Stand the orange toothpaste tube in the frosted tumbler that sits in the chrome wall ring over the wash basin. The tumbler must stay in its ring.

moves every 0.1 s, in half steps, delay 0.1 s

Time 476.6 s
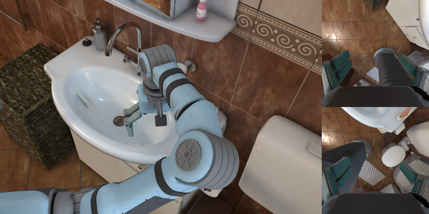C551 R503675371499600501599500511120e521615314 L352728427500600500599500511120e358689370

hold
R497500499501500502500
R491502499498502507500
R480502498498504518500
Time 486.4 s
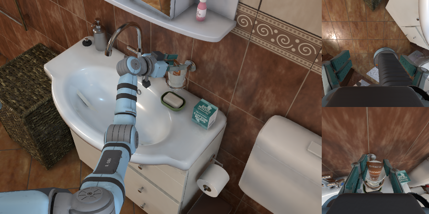C551 R521709468570544556564494424042e479699378 L352728427500600500599500511120e358689370

hold
hold
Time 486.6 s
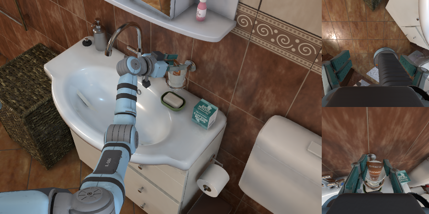C551 R521710468570544556564494424046e479699378 L352728427500600500599500511120e358689370

hold
hold
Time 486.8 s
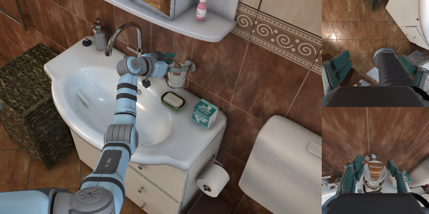C551 R522710468570544556564494424064e479699378 L352728428500600500599500511120e358689370

hold
R494494494
R482488483
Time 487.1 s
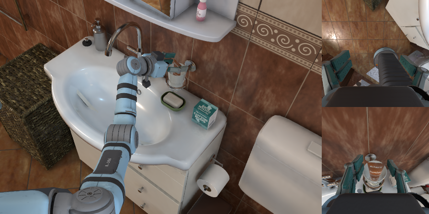C551 R522710468570544556564494424064e479699378 L352728427500600500599500511120e358689370

R466482474500500500508
R454480465
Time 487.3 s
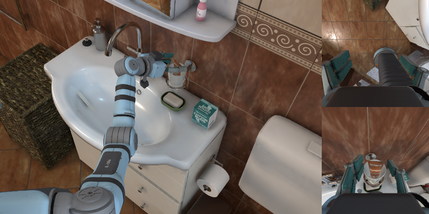C551 R519708466570544556565495424064e478701377 L352728428500600500599500511120e358689370

R445478457500502500517
R440480453
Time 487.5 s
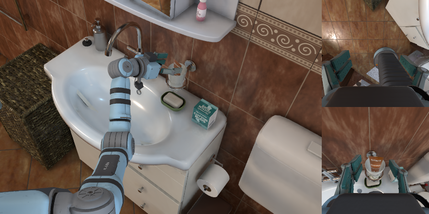C551 R514706462570544557565495424075e476704375 L352728428500600500599500511120e358689370

R437482450500502500509
R440486453
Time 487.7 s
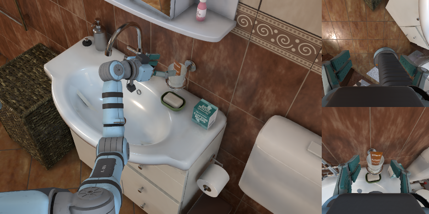C551 R507703457569544557565495424083e472708373 L352728427500600500599500511120e358689370

R456492464
R479498482
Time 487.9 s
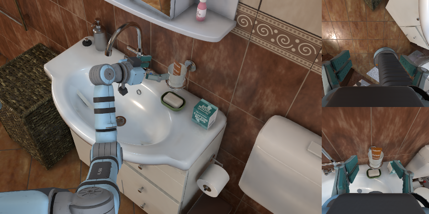C551 R502702452569544557565496424090e468711371 L352728427500600500599500511120e358689370

hold
hold
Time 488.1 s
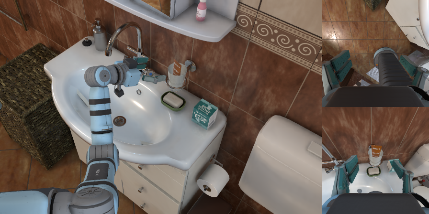C551 R500702451570543557565495424090e465712370 L352728427500600500599500511120e358689370

hold
hold
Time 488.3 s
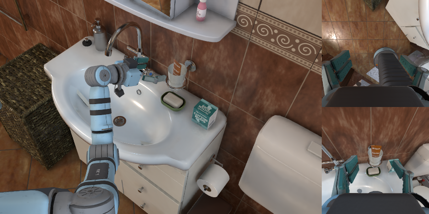C551 R500702451570544556565495424090e465712370 L352728428500600500599500511120e358689370

hold
hold
hold
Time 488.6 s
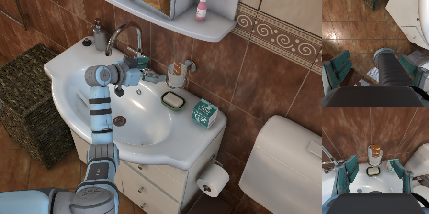C551 R500702451570544556564495424090e465712370 L352728428500600500599500511120e358689370

hold
hold
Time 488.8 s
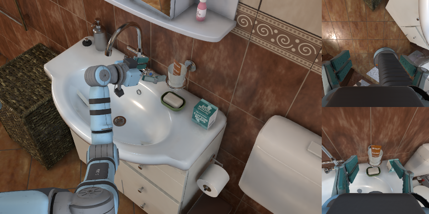C551 R500702451570544556564495424090e465712370 L352728427500600500599500511120e358689370

hold
hold
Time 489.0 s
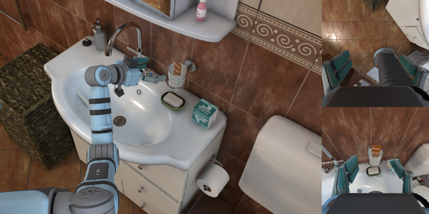C551 R500702451570544556564495424090e465712370 L352728428500600500599500511120e358689370

hold
hold
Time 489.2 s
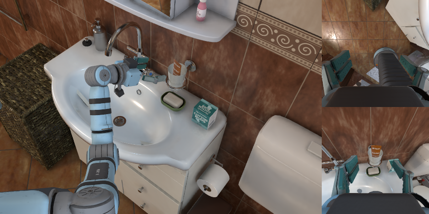C551 R500702451570544556564495424090e465712370 L352728428500600500599500511120e358689370

hold
hold
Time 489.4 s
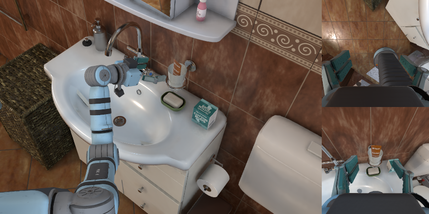C551 R500702451570544556564495424090e465712370 L352728427500600500599500511120e358689370

done
